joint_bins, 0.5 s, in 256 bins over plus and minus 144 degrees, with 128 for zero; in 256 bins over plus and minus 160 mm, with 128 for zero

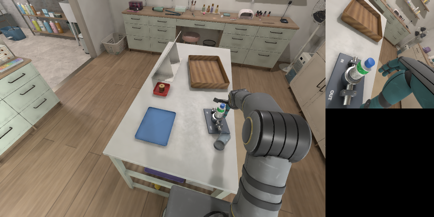R joints -9 29 -11 97 -16 21 33, 591 -12 980, -1 1 -100, 95 -30 -1, 74, tips 13 -4 105, 17 82 105, 3 82 105. Torso joints 584. Base. Head 16 48. Camera 16 181 1555, 64 18 -74, 27 -96 0

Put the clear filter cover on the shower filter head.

178 130 173 140 149 127 69 233 128 128 128 128 128 128 128 128 128 128 128 128 128 128 128
